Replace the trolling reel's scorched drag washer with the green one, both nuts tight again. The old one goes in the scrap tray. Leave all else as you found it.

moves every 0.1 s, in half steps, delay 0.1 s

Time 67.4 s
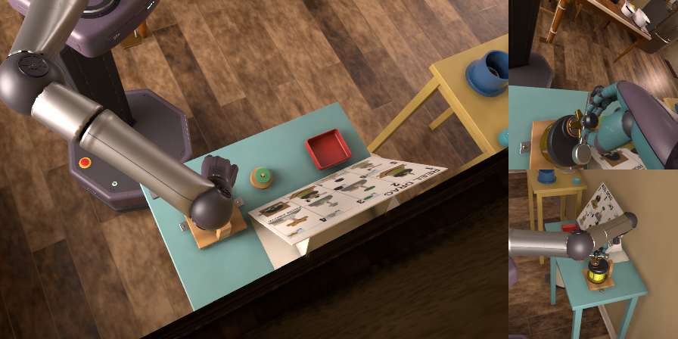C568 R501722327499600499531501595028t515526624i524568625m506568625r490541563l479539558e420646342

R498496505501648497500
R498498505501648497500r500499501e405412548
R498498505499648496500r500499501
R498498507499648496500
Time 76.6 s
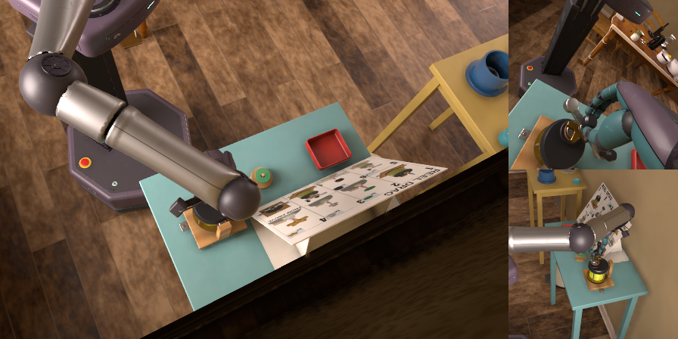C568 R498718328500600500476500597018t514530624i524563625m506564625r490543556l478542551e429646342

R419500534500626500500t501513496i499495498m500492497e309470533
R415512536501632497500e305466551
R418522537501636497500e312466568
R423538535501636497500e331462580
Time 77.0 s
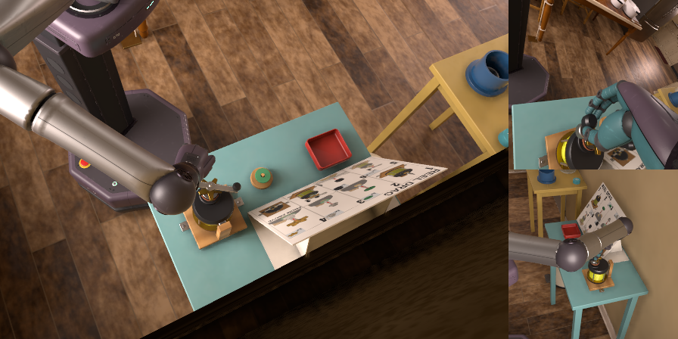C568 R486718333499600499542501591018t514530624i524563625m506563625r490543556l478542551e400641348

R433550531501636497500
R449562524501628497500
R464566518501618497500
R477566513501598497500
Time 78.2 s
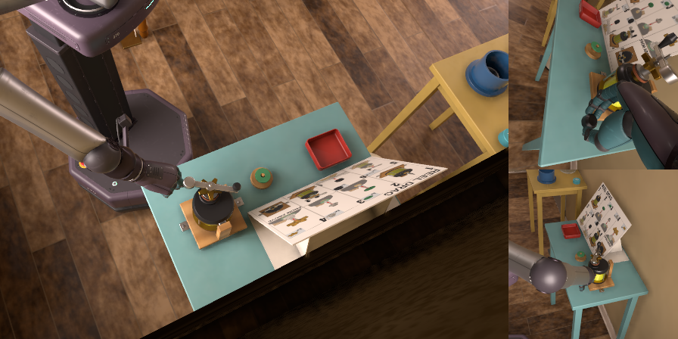C568 R473759338500600500600500498018t514530624i524563625m506563625r490543556l478542551e386646353

R500558504t501510497i499496499m500494497
R499534503t500503499i500499500m500498499
R501516502t500499500i500501500m500501500
Rt500497500i500503500m500503500
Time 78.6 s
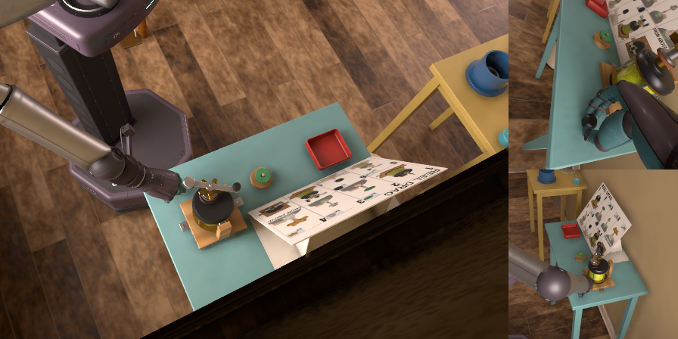C568 R473768338500600500600500498019t514529624i524563625m506564625r490543556l478542551e387652351

Ri500503500m500503500
hold
Rt500497500i500503500m500503500
R501496502t500497500i500502500
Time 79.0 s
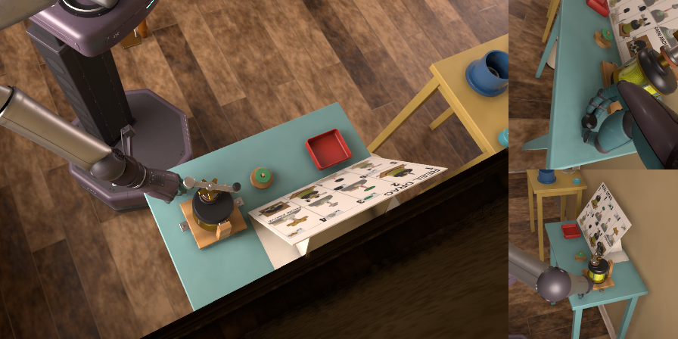C568 R474768338500600500600500498025t514527624i524567625m506567625r490543556l478542551e387652351

R499492503
Ri500501500m500502500r500499502l500499501
Ri500502500r500498504l500499504
R501496502t501499501r501497505l500499503
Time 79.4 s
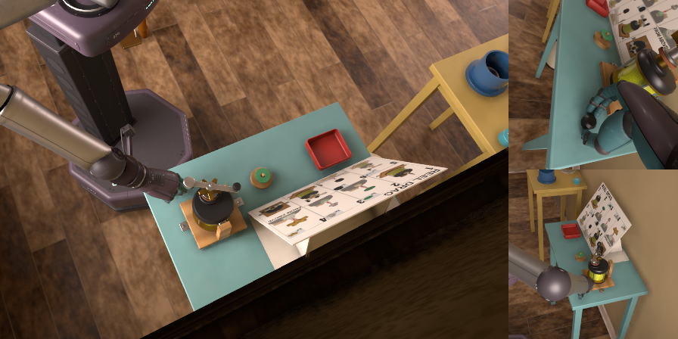C568 R473767338500600500600500498030t514524624i524569625m506570625r490542557l478541552e387652351

Rr500499506l501499505
hold
Rt500499500i500501501r500500504l500500503
Rl500500502
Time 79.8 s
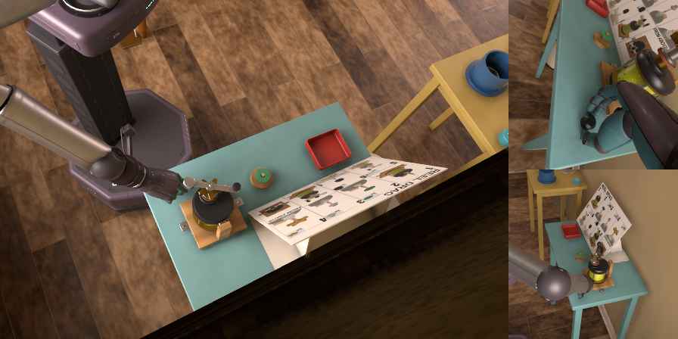C568 R474767338500600500600500498032t515523624i524571625m506570625r490541564l478540557e387651351

Rr500500502
hold
Rr500500501l501500501
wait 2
R501472504500494500500l500499501
R503442503500486500500
R506408500500466500500
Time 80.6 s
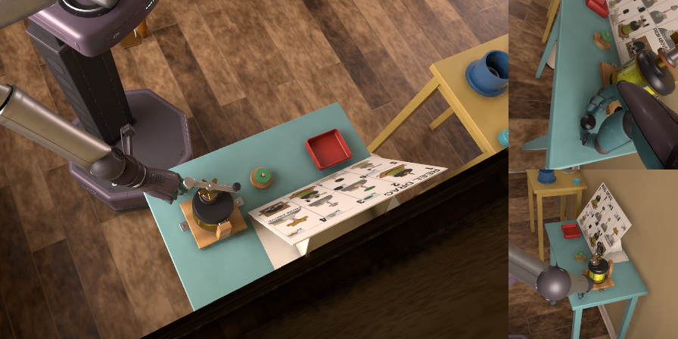C568 R474765338500600500600500500033t515523624i524571626m506570625r490540566l479539559e387649352

R513386499501444502500
R523372493501426502500
R532364489500416500500e511492496
R540362486502412499500e536494482
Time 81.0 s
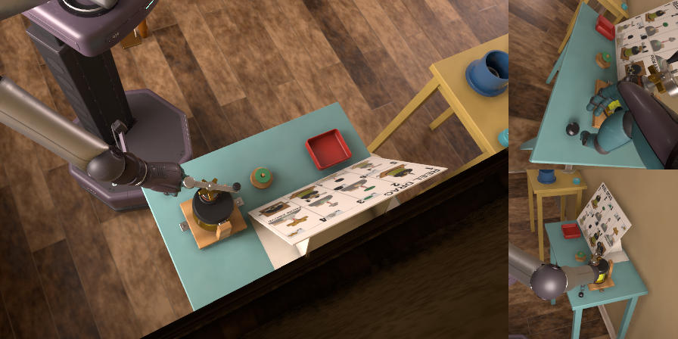C568 R476748337500600499596501529033t515523624i524571626m506570625r490540566l478539560e385646354

R549360483502410499500e560488472
R571354483501408502500e597476457
R586356479500406504500r500501502e625470451
R593372474501406508500r500501502
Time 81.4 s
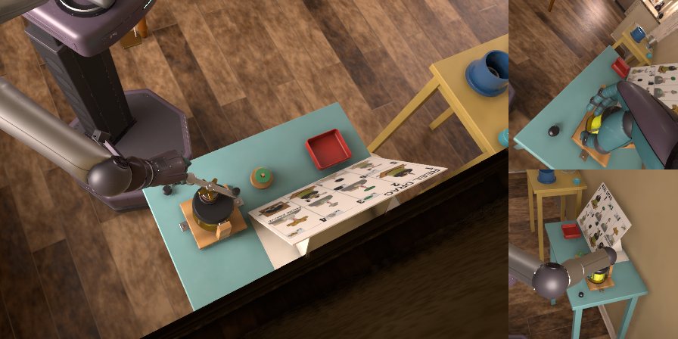C568 R482726335503600499572499570033t515523624i524571626m506570625r490539565l478539559e394644350

R585390471500408506500r500500501
R586436468501412504500
R585488471501420502500
R565540481501442502500
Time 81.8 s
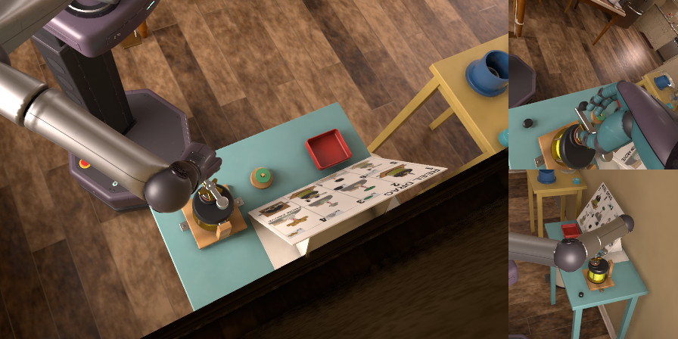C568 R496711329500600500529500596033t515523624i524571626m506570625r490540566l478539560e419643343

R538570492501466502500
R513574499e539548491
R503564501498494501500t500506500i500493500m500495501e517542493
R501542502t500503499i500497499m500499500
